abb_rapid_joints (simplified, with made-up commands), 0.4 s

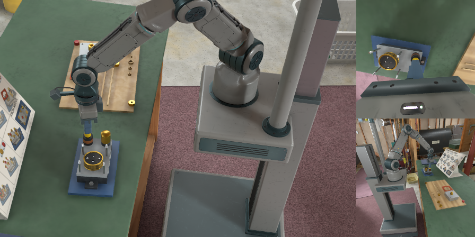R joints -53 38 -31 106 28 43 -13, 494 247 109, 0 0 -100, 34 -94 0, 0. Torso joints 510. Base. Camera 194 1416 1286, 2 -73 -68, -99 -10 8
MoveAbsJ [-53.0,38.3,-31.0,105.8,27.9,43.5,-13.1], v10, fine, tool0;
g_MoveTo 0.0;
Set_torso [510.3];
Set_base [0.0,0.0,0.0];

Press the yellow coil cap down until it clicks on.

MoveAbsJ [-54.0,38.5,-32.5,105.6,28.9,44.3,-13.9], v20, fine, tool0;
g_MoveTo 20.7;
Set_torso [511.2];
